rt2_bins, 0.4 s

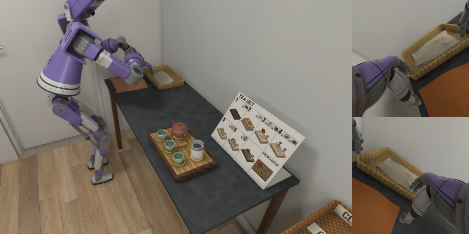R 480 12 862, 2 0 -100, 100 -1 2, 80, tips 15 -1 124, 21 94 125, 4 94 125, -13 95 122. L 481 229 862, 2 0 -100, -100 0 -2, 80, tips 15 1 124, 21 -94 125, 4 -94 126, -13 -95 122. Base. Camera -65 -1518 1636, 38 72 -59, 89 -45 3

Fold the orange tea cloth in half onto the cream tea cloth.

0 100 127 115 128 128 128 42 128 128 128 128 128 128 128 128 128 128 128 128 100 129 114 128 128 128 43 128 128 128 128 128 128 128 128 128 128 128 128 128 128 128
